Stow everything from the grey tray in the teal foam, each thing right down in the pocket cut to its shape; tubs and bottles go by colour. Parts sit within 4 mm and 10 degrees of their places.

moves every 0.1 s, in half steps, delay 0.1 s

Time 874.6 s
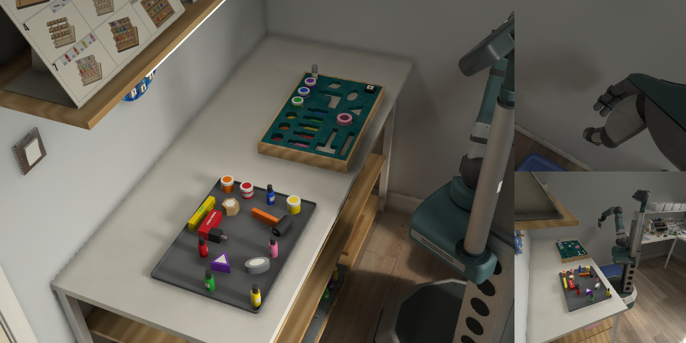C541 R696799715498600501547500588032t515523624i521570625m504570625e650719611

hold
R484500497502498499500t500501500i500499500
R461498493503498501500
R434496488505496502500
R414496485508492504500
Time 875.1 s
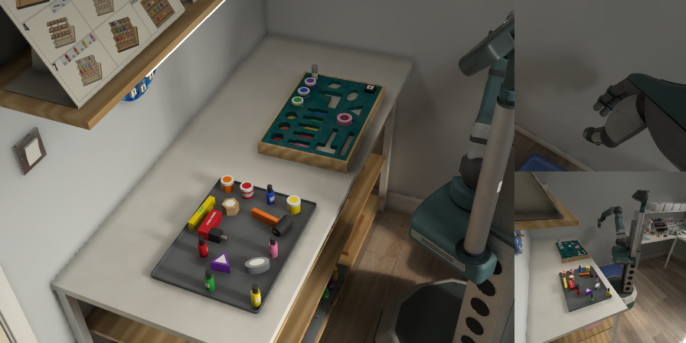C541 R691798714498600503545499589031t515524624i521570625m504570625e647717608

R397498480508490504500
R387498477508490505500
R383496477508488505500
R380496475509488507500
R382496473507486508500
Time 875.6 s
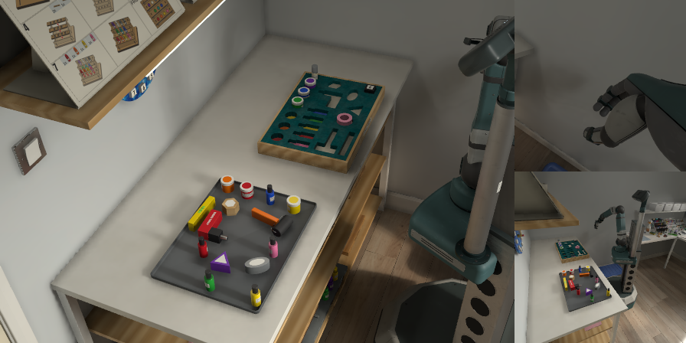C541 R667798709494599509538493592031t515524624i521569625m504570625e640713598

R382496473507486508500
R383498470507484508500
R382498468508484510500
R383496466508484510500
R383496464508482510500
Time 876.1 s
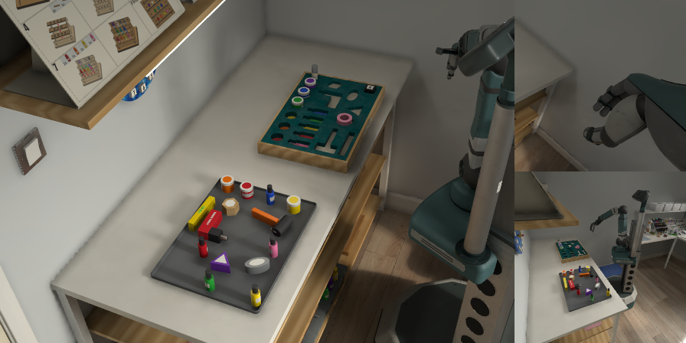C541 R635797701485598516526488596031t515524624i521569625m504570625e635711583

R382498462506482511500
R384498461507482512500
R385498459505482513500
R385498454505480513500
R387498452505480513500
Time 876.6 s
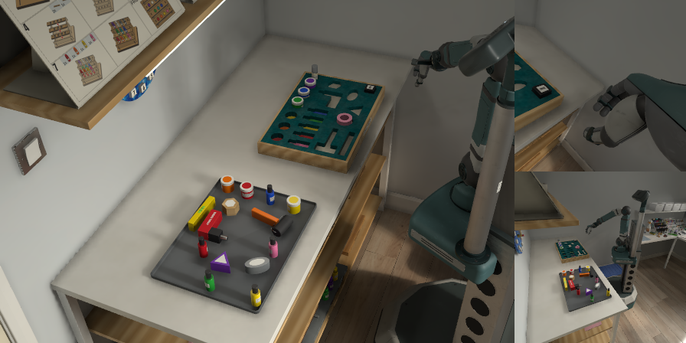C541 R607796691474595518511484598031t515524624i521569625m504570625e636711575

R389498451505478513500
R387498447503478514500
R390500444503478514500
R393500441501478515500
R395500438501478515500
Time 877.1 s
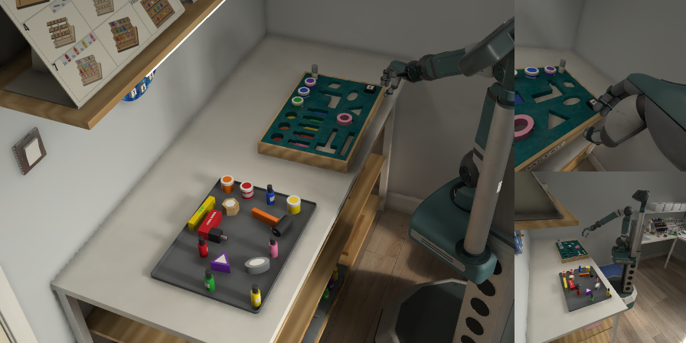C541 R582796679462591517497481598031t515524624i521569625m504570625e638712572

R395500434501478515500
R398500431499478515500
R401500427499478515500
R402500425497478516500
R405502422497478516500
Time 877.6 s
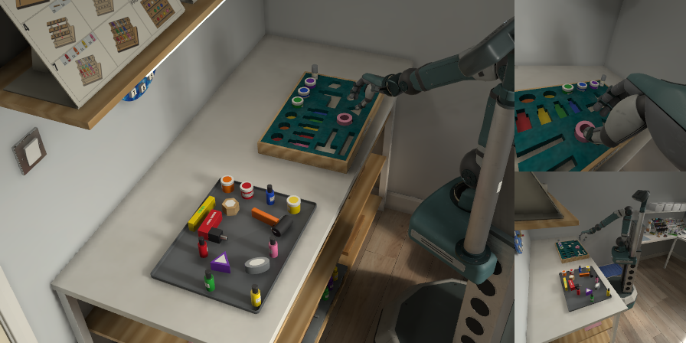C541 R555796661448585508479478595031t515524624i521569625m504570625e640711574

R410502418497478516500
R413502413495478515500
R418502409495478515500
R422504407495478515500
R426504403495478515500
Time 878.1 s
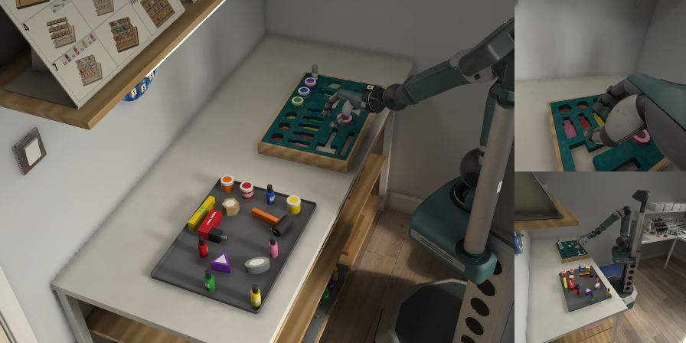C541 R533796639437577494464478591031t515524624i521569625m504570625e637711578

R430504400492478514500
R434504396491478512500
R440504394491478512500
R444504393491476512500
R450504391491478512500
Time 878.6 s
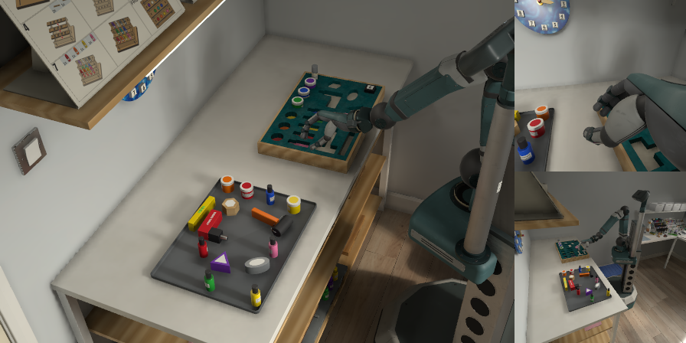C541 R517797614432569477449478583031t515524624i521569625m504570625e631711581

R453504387489478510500
R456506386489478510500
R458506385491478510500
R460506385490478508500
R460506385488478509500
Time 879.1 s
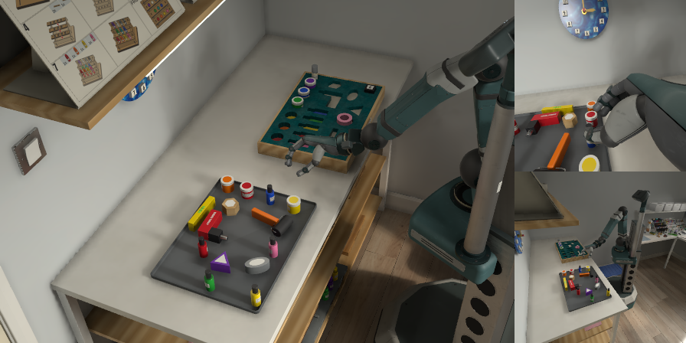C541 R506798586433561458436480574031t515524624i521569625m504570625e622712581

R461506387488478509500
R461508387488480507500
R460512389488480507500
R462518395489482506500
R466532408489484506500
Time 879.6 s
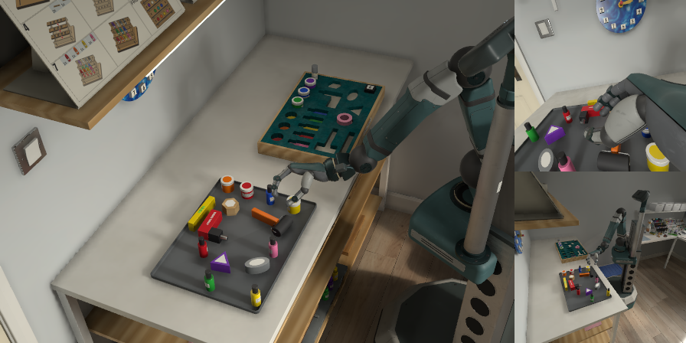C541 R497800557438552441425482563031t515524624i521569625m504570625e609715577

R474540422491488503500
R483544449494492502500
R490538474496496501500
R499524492
hold
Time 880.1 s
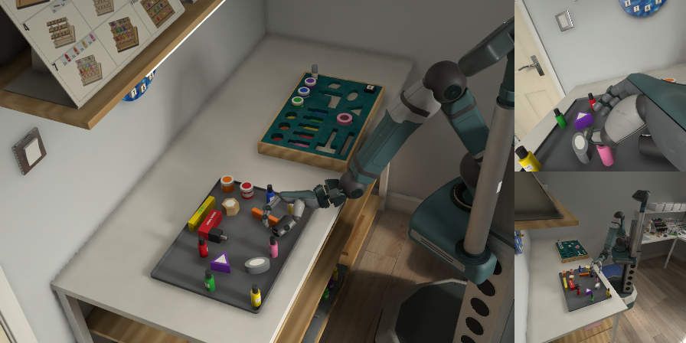C541 R492809543442547434420484558031t515524624i521569625m504570625e597720573

hold
R500500500
hold
R499508498
R501516497
R502526499t500504500i500498500m500499500
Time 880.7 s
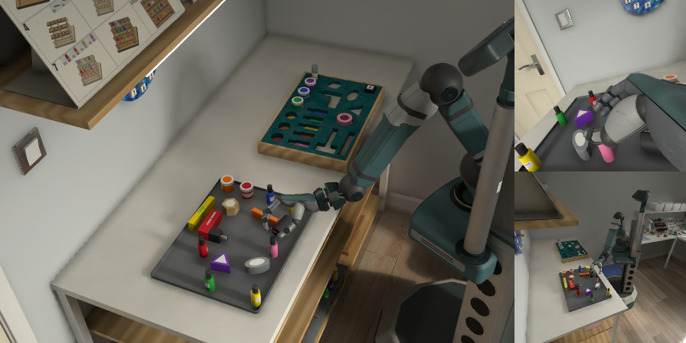C541 R492810543442547433420484558031t515524624i521569625m504570625e596721572

R502530499i500496500m500495500
R500528500t500504500i500496500
R500522500t500504500i500496500m500495500
R500512500t500504500i500496500m500495500
R500504500502500499500t500504500i500496500m500495500
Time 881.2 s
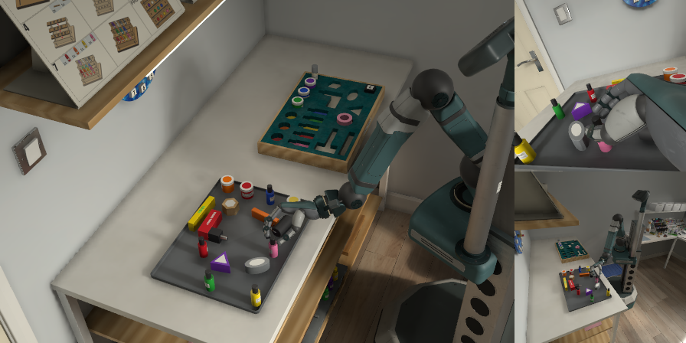C541 R492817543442547433420484558020t516529624i521565625m505565625e590724571

R500500500t500504500i500496500m500495500
R500500500500500500500t499504500i500496500m500495500
Rt499504500i500495500m500495500
Rt500499500i499500500m500497500
Rt500504499i500498499m500499499
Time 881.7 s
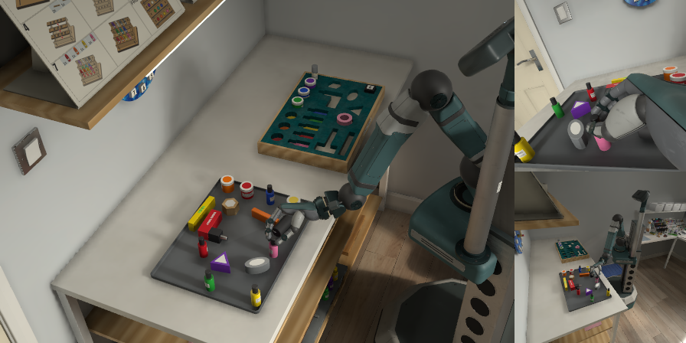C541 R492817543442547433420484558011t515533625i521560626m505558626e590724571

Rt501508497i500496498m500498498
R501498502t501512496i500494498
R501484502t501510497m500497499
R501466504i499494498
R504450516501502496500t500506499i499495499
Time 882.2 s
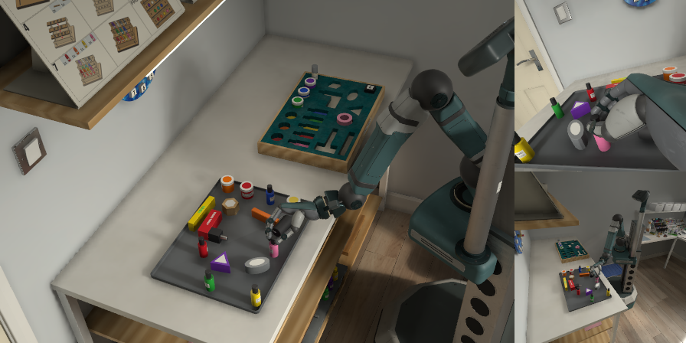C541 R492815543442547433420484558010t516534624i521560625m504559625e593722572

R506444534502506489500
R511450564506512481500
R513464589507516474500m500498499
R514480601508518469500
R515488605505520468500t501509497i500495498
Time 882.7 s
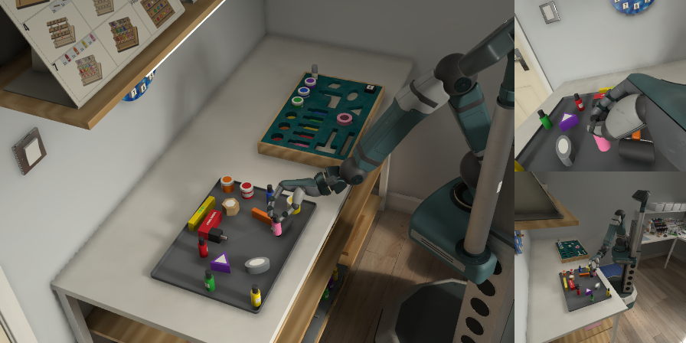C541 R495804558444558441424494565010t515533625i521559625m504558625e609715578

R514492608505520466500t501510497m500497499
R514492610503520467500i500494498m500496498
R513494610503520467500
R513494612501520468500
R513494612498520467500
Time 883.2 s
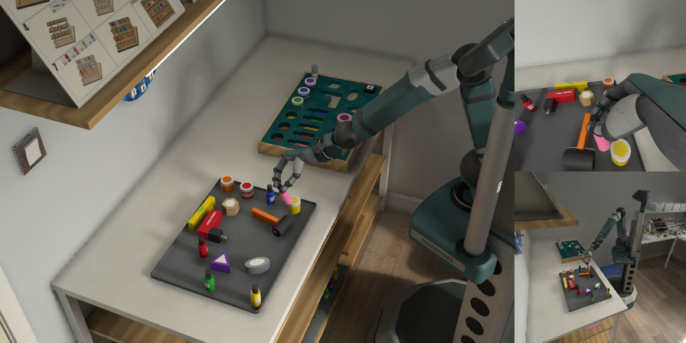C541 R499803584454574451438512577009t515534624i521559625m504558625e616713582

R513494612498520467500
R514496614497520467500
R514496614495520468500
R515498616493520469500
R513496617493520469500
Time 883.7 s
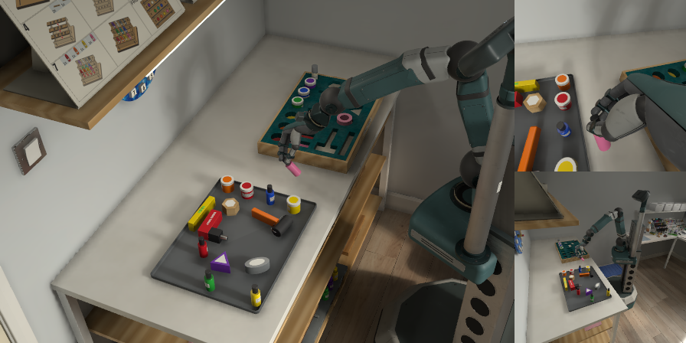C541 R503802612469584455458530586009t515534624i521559625m504558625e610715588

R515498616490518467500
R515498616488518468500
R515502616487518471500
R514508610486516473500
R514524591487514477500
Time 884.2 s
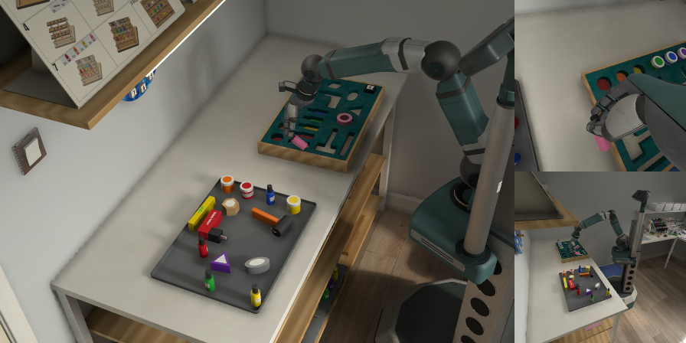C541 R507802641485585450483548586009t515534624i521559625m504558625e597723602

R510540569489510483500
R505544538t500508497i500495498m500497499
R502538516499502496500t500506498i500496498m500498499
R501522504i500496499
hold
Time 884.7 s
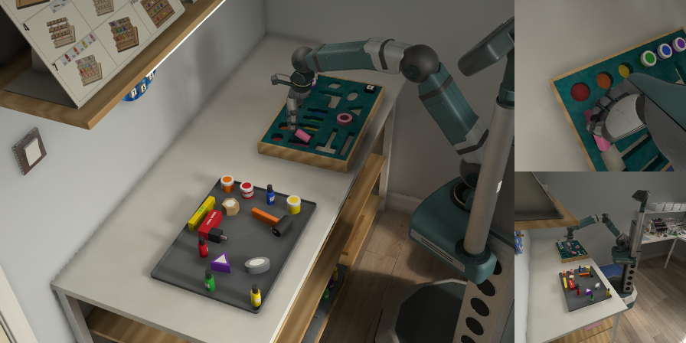C541 R509811653491583445494554584010t515534624i521559625m504558625e590730609

hold
hold
hold
R499504498500498500500
R499508496499496498500
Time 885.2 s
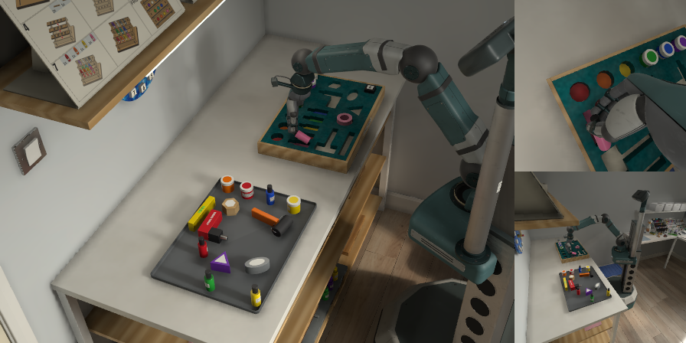C541 R509811653491583446494554584010t515534624i521559625m504558625e590730609

R499514496499496498500
R499518498499496498500
R500518500
R500518500t501505499i500497499
R502510499t500502500i500499500m500499500
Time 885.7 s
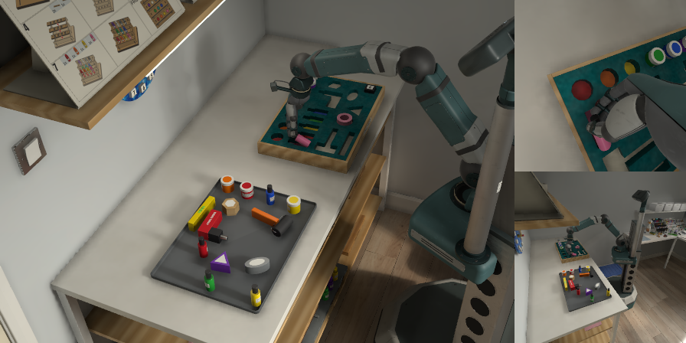C541 R508816652494583445492554583010t515534624i521559625m504558625e589731610

R503504497t500499500i500501500m500501500
R506500498t499497500i500503500m500504500
R506500500t499496500
R506498504500502500500i500502500
R505498507t500499500
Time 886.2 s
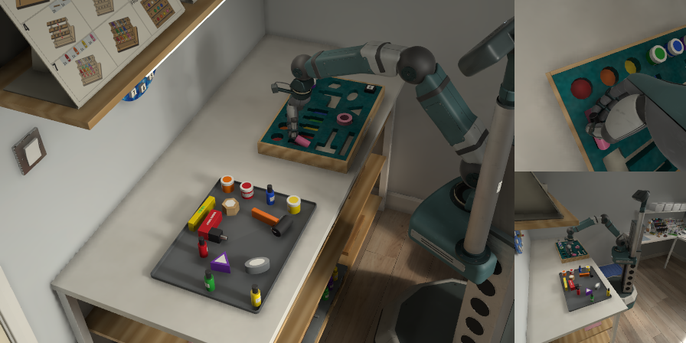C541 R509816652494583445493555584017t515530624i522563626m504562625e589731610

Ri500501500m500502500
R501500502
hold
hold
hold
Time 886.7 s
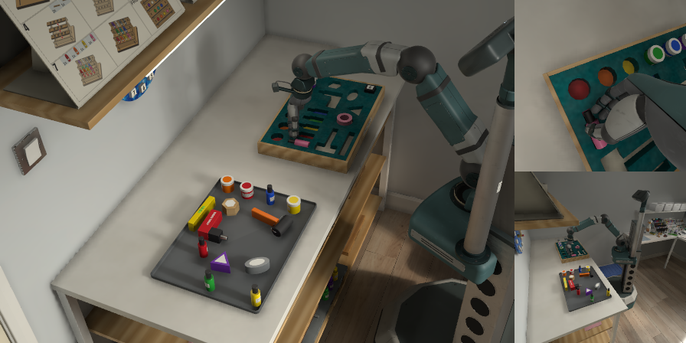C541 R510816653493583445493555584019t515530624i522564626m504564625e589731610

hold
R500484500
R499468496t500494500i499506500m500506500
R488454479504496505500
R476452458506492511500
